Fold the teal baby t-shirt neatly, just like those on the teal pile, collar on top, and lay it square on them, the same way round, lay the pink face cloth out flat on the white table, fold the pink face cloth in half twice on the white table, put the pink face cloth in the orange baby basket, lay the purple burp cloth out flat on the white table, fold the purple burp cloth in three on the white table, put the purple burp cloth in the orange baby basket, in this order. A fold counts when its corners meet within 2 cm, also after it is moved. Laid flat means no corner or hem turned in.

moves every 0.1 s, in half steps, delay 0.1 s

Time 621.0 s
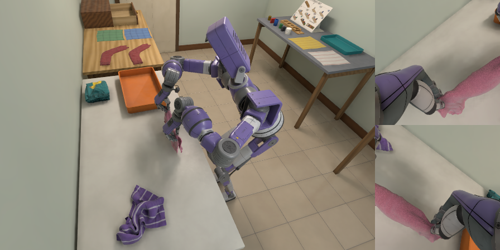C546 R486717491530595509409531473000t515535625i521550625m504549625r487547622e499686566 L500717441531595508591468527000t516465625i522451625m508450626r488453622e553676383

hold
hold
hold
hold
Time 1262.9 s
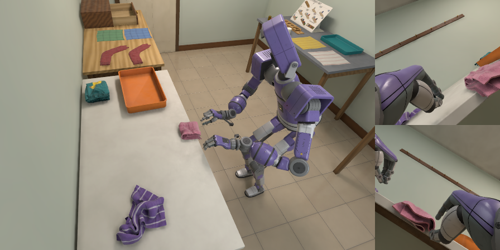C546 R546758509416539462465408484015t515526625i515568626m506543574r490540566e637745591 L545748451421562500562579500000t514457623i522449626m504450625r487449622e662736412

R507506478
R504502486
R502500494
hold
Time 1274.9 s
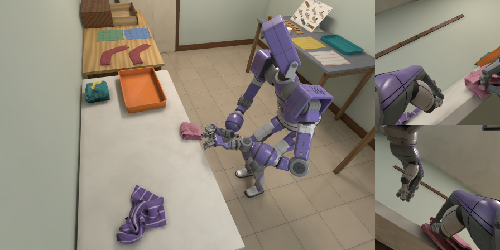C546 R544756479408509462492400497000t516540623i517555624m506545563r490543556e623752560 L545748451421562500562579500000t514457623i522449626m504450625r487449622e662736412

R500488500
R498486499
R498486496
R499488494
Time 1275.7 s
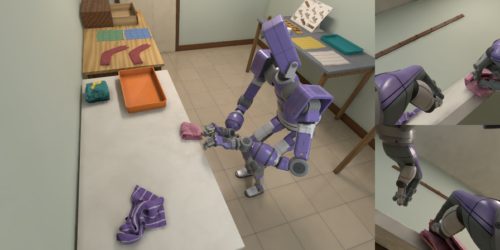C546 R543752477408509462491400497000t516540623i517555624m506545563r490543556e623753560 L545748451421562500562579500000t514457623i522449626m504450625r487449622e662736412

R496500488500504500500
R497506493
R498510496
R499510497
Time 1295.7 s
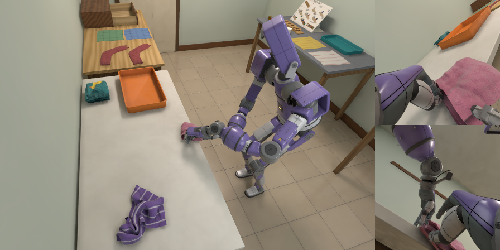C546 R546755477405509469491400497020t515523625i515572626m507544574r490540566e627753556 L522753467475597507593526474000t514454622i521450625m506452626r487453622e616709412

R493498496500504500500t500504499i500497499m499500500r500500501
R491496496500506500500t501506499i501494499m500500499r500500499
R488496497t501510498i502491498m500500497r500500497
R488496497t501514496i502486496r500500497
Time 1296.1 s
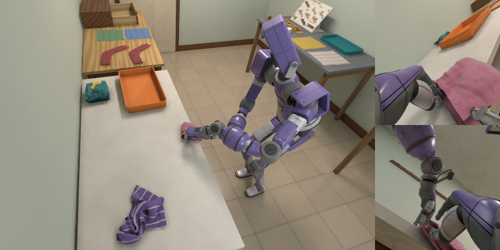C546 R544755476405509471491400498010t515529624i515566624m506544573r490540566e626753554 L522753467475597507593526474000t514454622i521450625m506452626r487453622e616709412

R488494497t499494501i499504501m500500502r500500502
R488492497i498509503m500500502r500500503
R488492497m500500502
R489494495m500500501
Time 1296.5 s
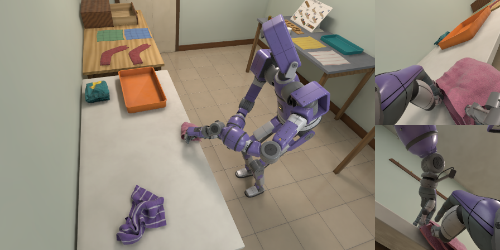C546 R542754476405509472491400498007t515531623i516563624m506543573r490540565e625753553 L522753467475597507593526474000t514454622i521450625m506452626r487453622e616709412

R489496495
R488496497
R491498499
R494498498
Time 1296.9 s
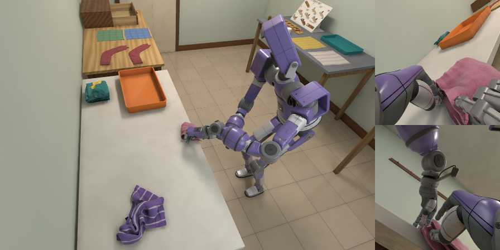C546 R539752475405509472491400498013t515527624i515567625m506543574r490540566e623752552 L522753467475597507593526474000t514454622i521450625m506452626r487453622e616709412

Rt500500501
hold
hold
hold
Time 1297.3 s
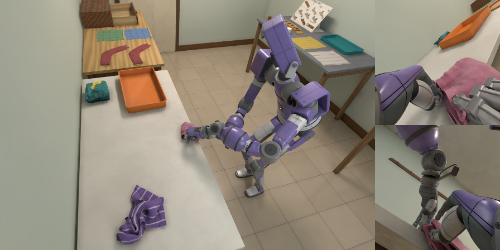C546 R539752475405509472491400498012t515528624i515567625m506543574r490540566e623752552 L522753467475597507593526474000t514454622i521450625m506452626r487453622e616709412

hold
hold
Rt501498500
hold
hold
hold
hold
Rt501497500
hold
Rt500497501
hold
hold
hold
hold
hold
hold
hold
hold
hold
Rt501497500
hold
hold
hold
Rt500496501
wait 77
Rt500501501i500496500
Rt500504500i500495500
R500502500501500503500t500505500i500495500
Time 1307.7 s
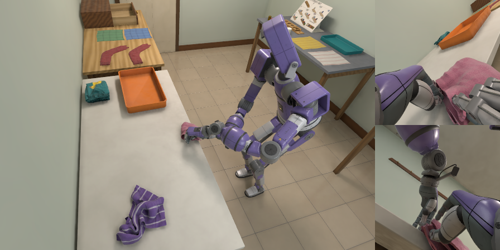C546 R539752475405509472491400498012t515527625i515566626m506543574r490540566e623752552 L522753467475597507593526474000t514454622i521450625m506452626r487453622e616709412

Rt500506500i500494500
Ri501494500
Rt500505500i501494500
Rt500505500i501494500
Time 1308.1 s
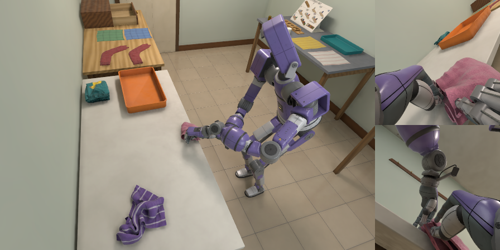C546 R539752475404508472492400497002t515534625i516559626m506543574r490540566e622752552 L522753467475597507593526474000t514454622i521450625m506452626r487453622e616709412

Rt500505500i501494500
Rt500505500i501494499
Rt500506499i501493498
Rt500508499i501493498
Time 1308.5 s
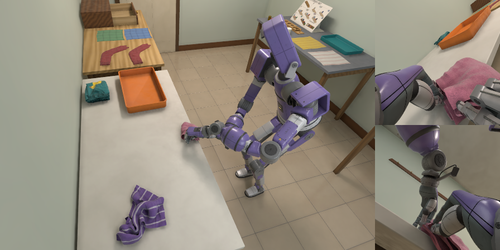C546 R539752475404508472492400497000t515538625i517554626m506543574r490540566e622752552 L522753467475597507593526474000t514454622i521450625m506452626r487453622e616709412

Rt500508499
Rt501515495i502487495m500500499r500500499
Rt503527488i505474488m500500497r500500497
Rt505535481i507467481
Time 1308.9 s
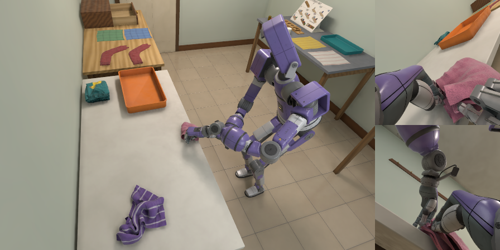C546 R539752475404508472493400497000t515541625i517551625m506543574r490540566e622752552 L522753467475597507593526474000t514454622i521450625m506452626r487453622e616709412

Rm500500497r500500497
Rm500500497r500500497
Rm500500497
Rt508532483m500500497r500500497
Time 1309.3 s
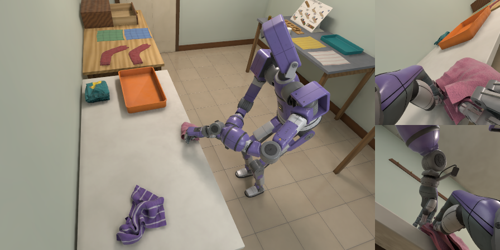C546 R539752475404508472493400497000t511544624i517550625m506544570r490540562e622752552 L522753467475597507593526474000t514454622i521450625m506452626r487453622e616709412

Rm500500497r500501497
Rm500500497
Rm500500497r500501497
Rm500500497r500501498
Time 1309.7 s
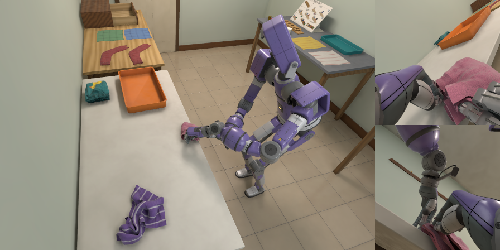C546 R539752475404508472493400497000t511544624i517549625m507544566r490541558e622752552 L522753467475597507593526474000t514454622i521450625m506452626r487453622e616709412

Rm500501498
Rr500501499
Rm500501499r500501499
hold
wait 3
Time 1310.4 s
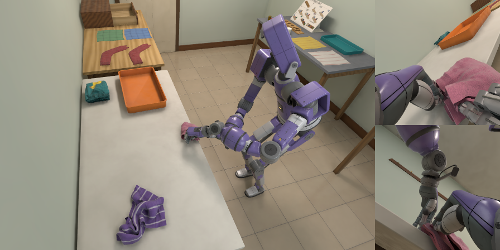C546 R539752475404508472493400497000t510544624i517549625m507545563r490543556e622752552 L522753467475597507593526474000t514454622i521450625m506452626r487453622e616709412

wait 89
R501500496
R501500491501502498500
R502498489
R503500488
R504500483498500499500
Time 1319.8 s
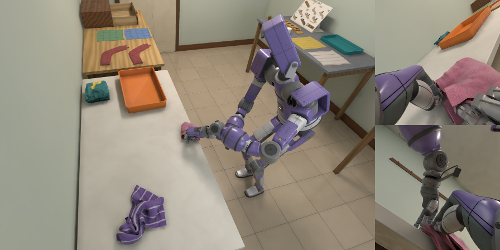C546 R539752474404509473492400497000t510544624i517549625m507545563r490543556e623752550 L522753467475597507593526474000t514454622i521450625m506452626r487453622e616709412

R506500483
R510500488
R516500494
R518500498
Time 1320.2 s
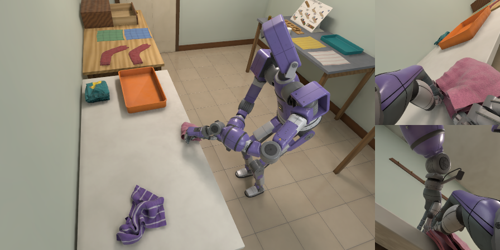C546 R541752471404509473491400498000t510544624i517549625m507545563r490543556e623752548 L522753467475597507593526474000t514454622i521450625m506452626r487453622e616709412

R519502503
R517504506
R518506509
R515504510
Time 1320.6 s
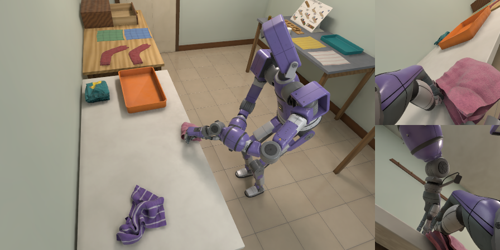C546 R544753471404509473491400498000t510544624i517549625m507545563r490543556e626753549 L522753467475597507593526474000t514454622i521450625m506452626r487453622e616709412

R513506509
R511506509
R507504507
hold
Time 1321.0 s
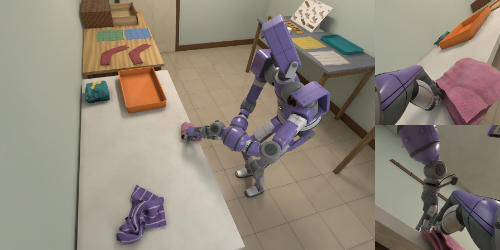C546 R547754473404509472491400498000t510544624i517549625m507545563r490543556e628753551 L522753467475597507593526474000t514454622i521450625m506452626r487453622e616709412

Rt506518492i504483492m500501498r500501498
Rt505511495i503489495m500501497
Rt504505497i502495498r500501498
Rt502503498i501498499m500500501r500500501
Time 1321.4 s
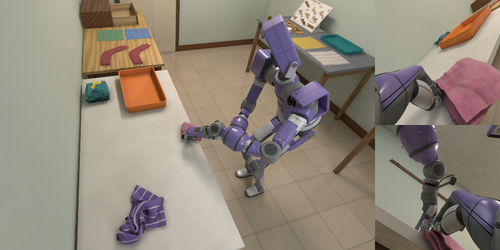C546 R548754473404509472491400498000t512542624i517550625m507546561r490544554e628753552 L522753467475597507593526474000t514454622i521450625m506452626r487453622e616709412

Rm500499504r500499503
Rt501503499m500498505r500498504
Rm500499505r500498504
Rr500499503
